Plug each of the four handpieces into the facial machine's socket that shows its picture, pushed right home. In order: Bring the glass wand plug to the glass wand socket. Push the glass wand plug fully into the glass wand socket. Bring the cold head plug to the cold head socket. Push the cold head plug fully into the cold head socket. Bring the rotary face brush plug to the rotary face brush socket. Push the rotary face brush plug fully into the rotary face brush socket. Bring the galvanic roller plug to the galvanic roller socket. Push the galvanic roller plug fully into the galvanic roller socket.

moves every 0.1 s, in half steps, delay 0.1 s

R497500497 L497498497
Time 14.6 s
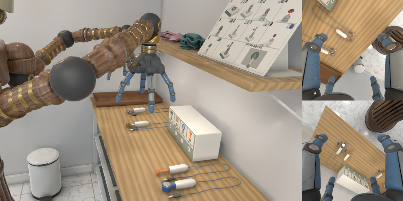C520 R499583487500600500482500598195t500390679i609500679m500609679r391500679e452542398 L466603636500600500518500402196t500610679i610500679m500390679r390500679e366551661

R488512495500504500500t500506500i494500500m500494500r506500500
R472530492499510503500t500512500i489500500m500489500r511500500
R455554491497518503500t500511500i489500500m500489500r511500500e498516482
R445578490495524506500t500509500i489500500m500489500r511500500e500520479
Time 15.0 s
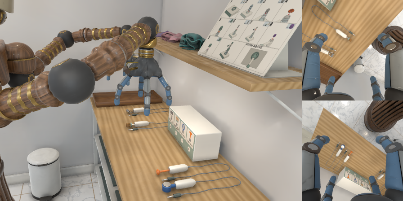C520 R495588486499600499487501599182t500399679i601500679m500601679r399500679e452543396 L466603636500600500518500402196t500610679i610500679m500390679r390500679e365551661

R448592493492530509500t500506500i489500500m500489500r511500500e507524487
R458600500491534511500t500505500i489500500m500489500r511500500e515528502 L499498498
R470606505490536516500t500505500i489500500m500489500r511500500e524536516
R480608508489538520500t500507500i489500500m500489500r511500500e530546524
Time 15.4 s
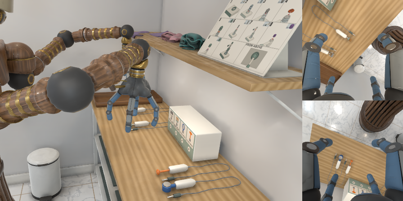C520 R484610486491599493511508599160t500408679i588500679m500588679r412500679e452547393 L466603636500600500518500402196t500610679i610500679m500390679r390500679e366551661

R486608509489538524500t500508500i489500500m500489500r511500500e535554531
R490608507488536529500t500508500i489500500m500489500r511500500e538568534
R493600504488530529500t500508500i489500500m500489500r511500500e536572535
R494586500490520528500t500509500i489500500m500489500r511500500e532568534
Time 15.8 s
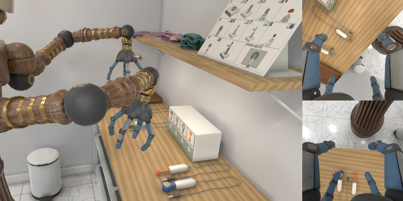C520 R481634488469595489536522591138t500417679i575500679m500575679r425500679e459559399 L466603636500600500518500402196t500610679i610500679m500390679r390500679e366551661

R493566498491514524500t500509500i488500500m500488500r512500500
R496548499493510519500t500509500i488500500m500488500r512500500
R496528499497504511500t500509500i488500500m500488500r512500500
Rt500511500i487500500m500487500r513500500
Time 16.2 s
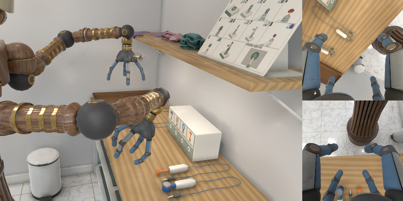C520 R480647488452587487540534585113t500428679i561500679m500561679r439500679e465571405 L466603636500600500518500402196t500610679i610500679m500390679r390500679e365551661

Rt500512500i487500500m500487500r513500500
Rt500512500i487500500m500487500r513500500
Rt500513500i494500500m500494500r506500500
Rt500513499i495500499m500495499r505500499
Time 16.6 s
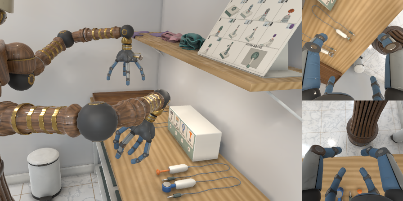C520 R479648488452587487539534585084t500443679i546500679m500546679r454500679e465573405 L466603636500600500518500402196t500610679i610500679m500390679r390500679e365551661

Rr502500499
R499498496t500507498i486500496m500486496r514500496
R498498494t500502500i499500500m500499500r501500500
Rt500503499i496500499m500496499r504500499
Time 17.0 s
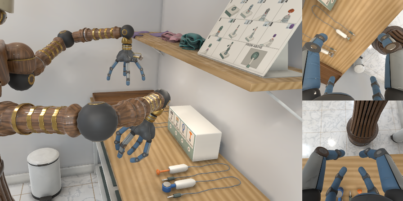C520 R479648488452587487539534585064t500455678i538500677m500538677r462500677e465573405 L466603636500600500518500402196t500610679i610500679m500390679r390500679e366551661

Rt500514495i484500493m500484493r516500493
Rt500501501i504500501m500504501r496500501
Rt500502500i498500500m500498500r502500500 B500499501
Rt500494504i513500505m500513505r488500505 B503494505
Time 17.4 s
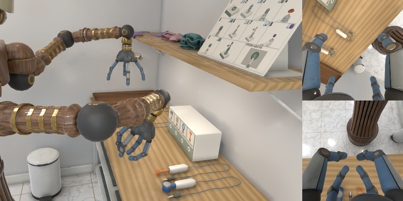C520 R479648488452587487539534585053t500461677i533500676m500533676r466500676e465573405 L466603636500600500518500402196t500610679i610500679m500390679r390500679e365551661

Rt500497501i507500502m500507502r493500502 B509484512
B515472520
B519463527
B523455533
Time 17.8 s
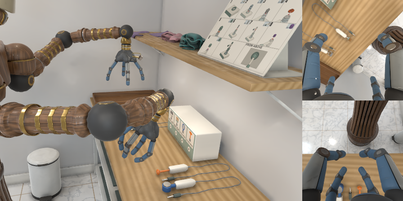C520 R486648488453587485535534587065t500457679i542500679m500542679r458500679e473573404 L465603635500600499523499403196t500610679i610500679m500390679r390500679e365551656

B527450537
B530446540
B531445542
B530446542
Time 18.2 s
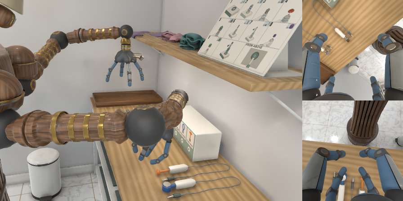C520 R502648486454587480525534591066t500457678i542500679m500542679r457500679e498573401 L465603630500600500534500406196t500610679i610500679m500390679r390500679e362551640

B528449539
B525453535
B522459530
B517468524
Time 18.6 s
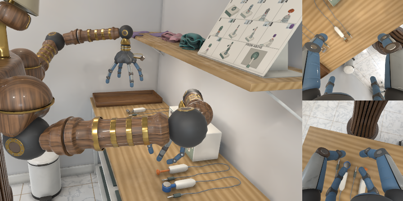C520 R519648487457587475514534593066t500457678i542500679m500543679r457500679e525573403 L465603625500600500545500410196t500610679i610500679m500390679r390500679e361551623

B511478517
B506488510
hold
hold
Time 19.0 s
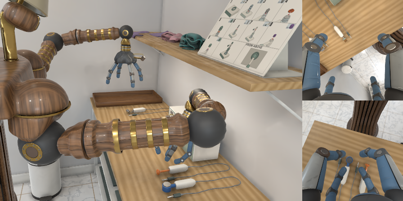C520 R525648488458587473510534593066t500457678i542500679m500543679r457500679e538573404 L465603624500600500549500413196t500610679i610500679m500390679r390500679e362551615

hold
hold
hold
hold
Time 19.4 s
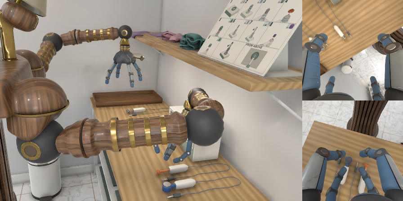C520 R525648488458587473510534593066t500457678i542500679m500543679r457500679e538573405 L464603625500600500549500413196t500610679i610500679m500390679r390500679e361551616

hold
hold
hold
R504512507500506506500
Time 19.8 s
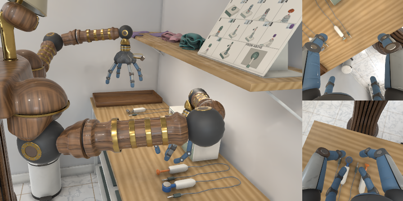C520 R525648488458587473510534593066t500457678i542500679m500543679r457500679e538573405 L464603624500600500549500413196t500610679i610500679m500390679r390500679e362551616

R510528520498516513500
R520540531493524513500
R526546538491530511500
R523552533492526509500e501546544
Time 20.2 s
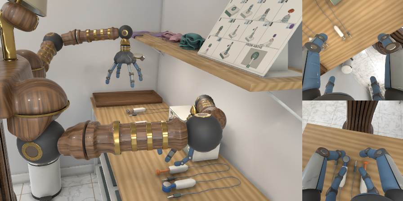C520 R528654494448582476520539590066t500457678i543500679m500543679r457500679e538580409 L465603624500600500549500413196t500610679i610500679m500390679r390500679e362551615

R515554521494516508500e498542540
R510544514495508506500
R509530508497506503500
R505510503
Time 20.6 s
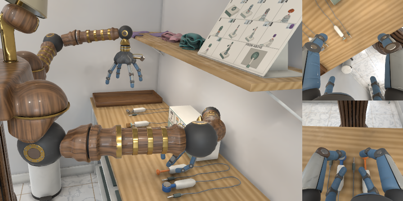C520 R531665499440577478527545585066t500457678i543500679m500543679r457500679e538589417 L464603624500600500549500413196t500610679i610500679m500390679r390500679e362552615

R499506498500500500500
hold
hold
R500520500500502500500t500502500i498500500m500498500r502500500
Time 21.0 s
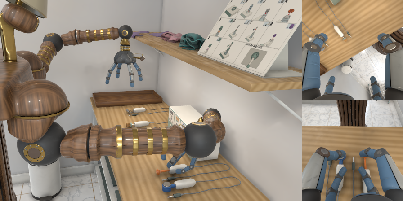C520 R532666500440577478527546585066t500457678i543500679m500543679r457500679e538591418 L464603624500600500549500413196t500610679i610500679m500390679r390500679e362551615

R499542503500504500500t500508500i492500500m500492500r508500500
R498556501t500511500i489500500m500489500r511500500
R500560500502502499500t500501500i497500499m500497499r503500499e497532516
R500552500t500504498i492500497m500492497r508500497e497526516
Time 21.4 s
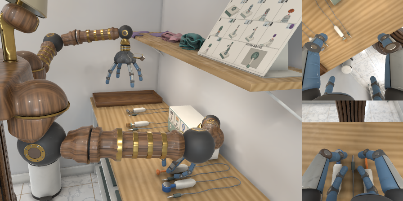C520 R532676500439576479529546584050t500465679i535500679m500535679r465500679e538596419 L464603624500600500549500413196t500610679i610500679m500390679r390500679e362551615

R499542498t500503500i497500500m499499501r503500500
R499530496t500503500i497500500m500497500r503500500
R499518496t500504499i495500498m500495498r505500498
R497512497t500507497i489500496m499492497r508501497
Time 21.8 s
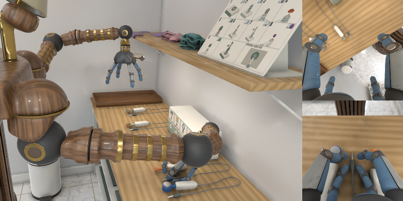C520 R532684501439577480529545584041t500467678i531500678m502529677r472498676e538600421 L464603624500600500549500413196t500610679i610500679m500390679r390500679e362551615

hold
Ri494500498
Rt500502500i497500499m498498500r501502500
Rt500499501i502500501m498502502r498502502
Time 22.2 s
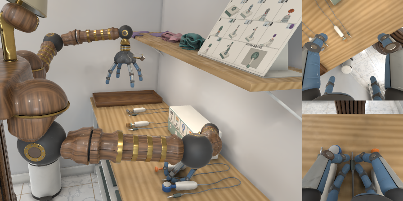C520 R532685501439577480530545584027t500474675i522500674m502521674r479498674e537601421 L464603624500600500549500413196t500610679i610500679m500390679r390500679e362551615

R499496496t500499501
R499494496i502500501m498502501
Rt500501500i499500500m498500500r500502500
R499500498i499500500m498499500r501501500
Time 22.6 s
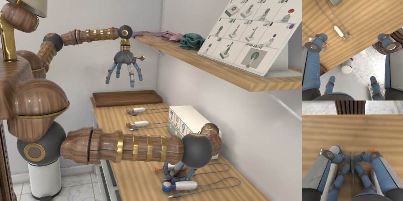C520 R532684501439577480530545584030t500474676i523500675m501523675r477499675e537601421 L464603624500600500549500413196t500610679i610500679m500390679r390500679e362551615

R499502498r501501500
Rt500501500i499500500
R497502497m498499500r501502500
Rt500501500
Ri499500500m498499500
R499500496
R499494496m498499500r501502500
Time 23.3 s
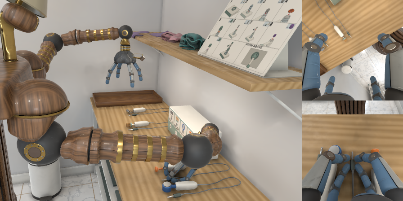C520 R532685501439577480530545584026t500476676i521500675m502521675r479498675e537601421 L464603624500600500549500413196t500610679i610500679m500390679r390500679e362551615

R497486497t500501500i499500500
R497472499m498498500
R499462498
R499452496i499500500m499497499r503501499e502472506
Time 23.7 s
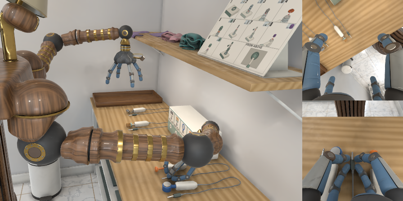C520 R532681501439577480530545584026t500476676i520500675m501522676r478499675e538600420 L464603624500600500549500413196t500610679i610500679m500390679r390500679e362551615

R499450496t500501500
R499466498
hold
Ri499500500m498497499
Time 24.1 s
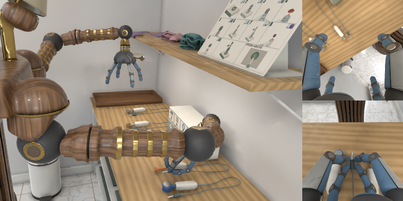C520 R532673500439577480530545584025t500477676i520500675m502522676r478498676e538594419 L464603624500600500549500413196t500610679i610500679m500390679r390500679e362551615

Rr503502499
hold
Rt500501500m499497499
hold
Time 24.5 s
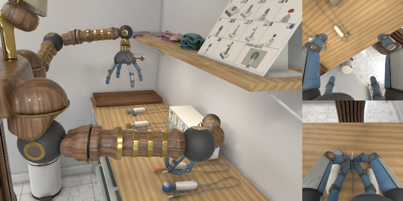C520 R532673501439577480530545584024t500477676i519500675m502521676r478498676e538595419 L464603624500600500549500413196t500610679i610500679m500390679r390500679e362551615

hold
Ri499500500m498496499r504502499
hold
hold
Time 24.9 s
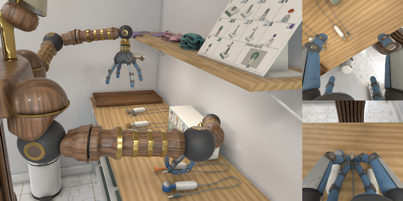C520 R532673501439577480530545584023t500478676i519500675m502521676r479498676e538595419 L464603624500600500549500413196t500610679i610500679m500390679r390500679e362551615

R499496496t500499500i501500500m498498498r502502499
R499494496t500493501i509500502m498506500r494502500
R499490498t500484503i519500504m498517502r484502502
R499488498t500481503i523500504m498521503r480501503
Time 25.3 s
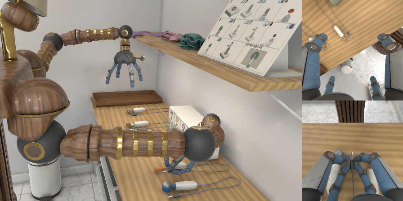C520 R532672500439577480530545584030t500474677i522500676m501524676r476499676e538594419 L464603624500600500549500413196t500610679i610500679m500390679r390500679e362551615

R499488498i517500502r484500502
R499488496
R499488496m500503500
R499490496
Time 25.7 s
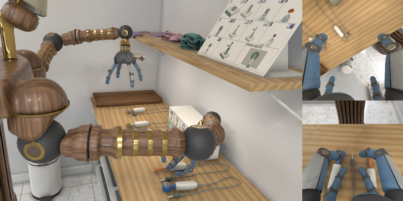C520 R532670500439577480530545584065t500458679i542500679m500542679r458500679e538593419 L464603624500600500549500413196t500610679i610500679m500390679r390500679e362551615

R499490498
R499488498
R499488498
R499488496
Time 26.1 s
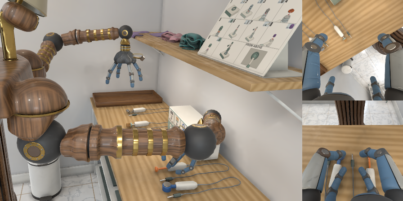C520 R532667501439577480530545584065t500458679i543500679m500542679r457500679e538592418 L464603624500600500549500413196t500610679i610500679m500390679r390500679e362551615

R499490496
R499492496
R499494498
R499496498500498500500
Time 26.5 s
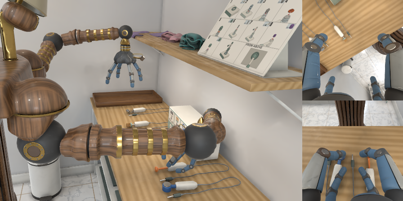C520 R532666500439577480529545584065t500458679i543500679m500542679r457500679e538591418 L464603624500600500549500413196t500610679i610500679m500390679r390500679e362551615

hold
hold
R492520494500498500500t500507500i495500500m500494500r505500500e499512511
R485542492500496500500t500511500i489500500m500489500r511500500e498520515
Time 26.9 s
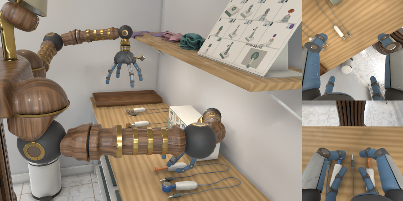C520 R532666500439577479529545584065t500458679i543500679m500542679r458500679e538591418 L464603624500600500549500413196t500610679i610500679m500390679r390500679e362551615

R486556494500496500500t500503499i496500499m500496499r504500499e497532516 Le509504501
R490560495500496500500t500506497i491500497m500491497r509500497e497536516
R494552495t500503500i497500500m500496500r503500500e497536516
R499534496m500497501e497524511
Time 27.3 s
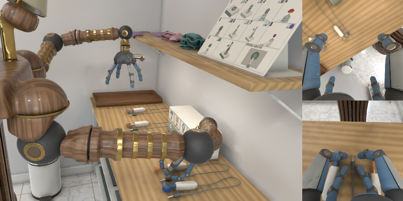C520 R529678500439576477526546585047t500466678i534500677m500533677r466500677e538597420 L464604624500600500549500413196t500610679i610500679m500390679r390500679e362551616

R499528496i499500502r501500502e497518511
R499518496t500502499i497500499m500497499r503500499 L499498496
R499508498t500500499i499500500m500501501r500501501
Rt500499500m499502501r499502501
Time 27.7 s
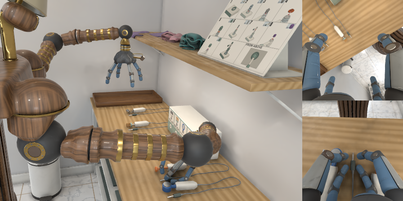C520 R529683499440576477526546585040t500470678i531500678m501529677r471498677e538600421 L464603624500600500549500413196t500610679i610500679m500390679r390500679e362551615

Rt500499501m498504502
Rr497503502
Rt500502500i498500500m498501502r499503502
R497504497t500508500i492500500m498495502r505502502
R497506497t500512500i488500500m498491501r510502501
Rt500512500i488500500m498489501r511502501
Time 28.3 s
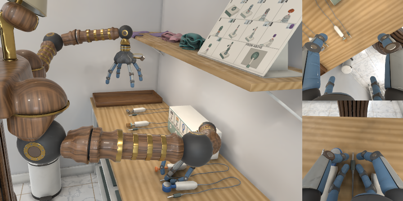C520 R529684499440577477526546585032t500473679i528500679m502525678r475498679e538600421 L464603624500600500549500413196t500610679i610500679m500390679r390500679e362551615

R497506497t500506500i494500500m498499500r501502500
Rt500500498i498500497m498498497r502503497
R497504497t500500497i497500495m497495495r505503495
R499504498i497500496
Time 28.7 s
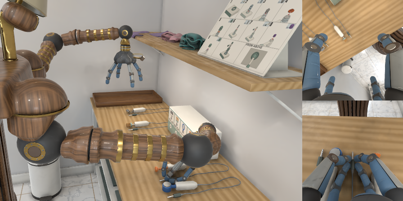C520 R529684499440577477526546585019t500481678i519500677m503520677r480497678e537601421 L464603624500600500549500413196t500610679i610500679m500390679r390500679e362551615

hold
Rr504504498
R499498496
R499492496
R499484498
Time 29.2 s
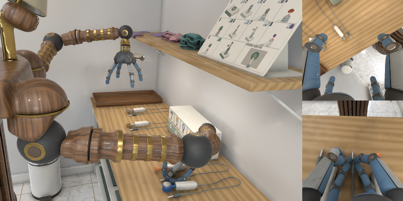C520 R529685499440576477526546585017t500482676i517500675m504519676r481496676e537601421 L464603624500600500549500413196t500610679i610500679m500390679r390500679e362551615

R499472498
R499462498
R499452496
R499450496e502472506
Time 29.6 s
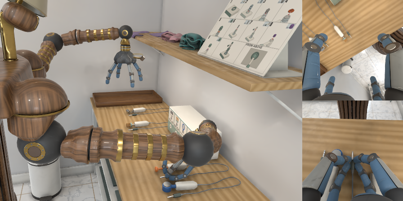C520 R529680500440577477526546585017t500482676i517500675m504519676r481496676e538599420 L465603624500600500549500413196t500610679i610500679m500390679r390500679e362551615

R499466498
hold
hold
hold
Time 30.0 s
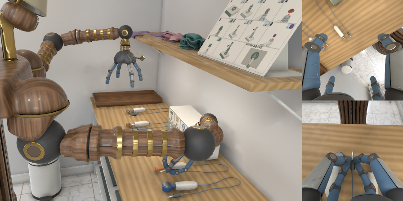C520 R529673499440577477526546585017t500482676i517500675m504519676r481496676e538594419 L464603624500600500549500413196t500610679i610500679m500390679r390500679e362551615

hold
hold
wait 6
R497498499500498500500
R497496503501488496500
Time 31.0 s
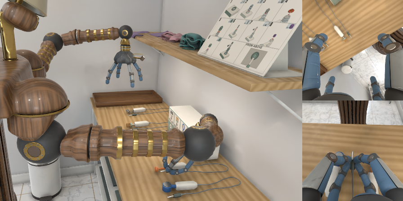C520 R529673499440576477526546585017t500482676i517500675m504519676r481496676e538594419 L464603624500600500549500413196t500610679i610500679m500390679r390500679e362551615

R495494510504478492500
R490492516507466489500
R488492521509458487500
R488492523508454485500e489476554
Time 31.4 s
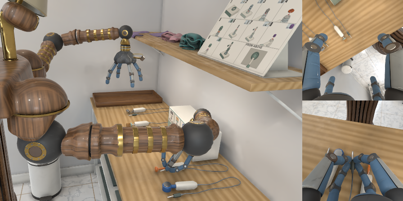C520 R528672502450581469510541590017t500482676i517500675m504519676r481496676e537592424 L464603624500600500549500413196t500610679i610500679m500390679r390500679e362551615

R492492521509454487500e489472552
R493492523510452491500
R494494523510452491500
R496498522510452493500
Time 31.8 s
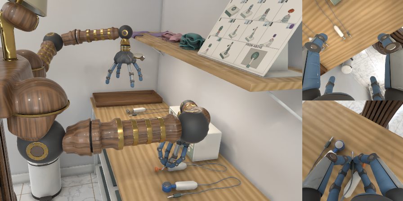C520 R527671508470587460480536591017t500482676i517500675m504519676r481496676e535587433 L464603624500600500549500413196t500610679i610500679m500390679r390500679e362551615

R499498523509454495500e489492533
R499498523507452496500e488488535
R501500525506452498500e487490538
R502500527506452498500
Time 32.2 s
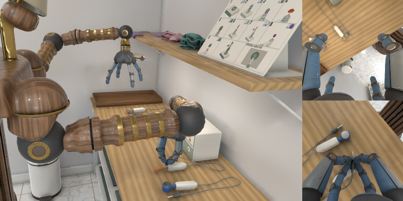C520 R528671513489590458449531580017t500482676i517500675m504519676r481496676e533584440 L465603624500600500549500413196t500610679i610500679m500390679r390500679e362551616

R505500524504452499500
R505500524504452499500
R506502525504452501500e489496526
R506500525503452501500e488492529
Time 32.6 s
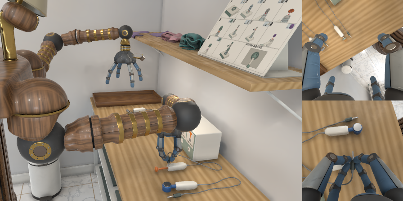C520 R530671520504591459423529557017t500482676i517500675m504519676r481496676e531583446 L465603624500600500549500413196t500610679i610500679m500390679r390500679e362551615

R508498525500452500500e489494524
R508498525502452499500e491496519
R508498525500452500500e491492518
R511498522497452499500
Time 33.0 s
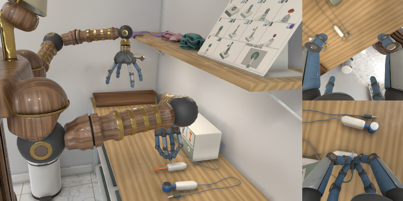C520 R533672526518591463407528525017t500482676i517500675m504519676r481496676e529581450 L464603624500600500549500413196t500610679i610500679m500390679r390500679e362551615

R510498520497452497500
R508500520496452495500
R508500520496454493500e493492511
R510502518498454492500e493490513
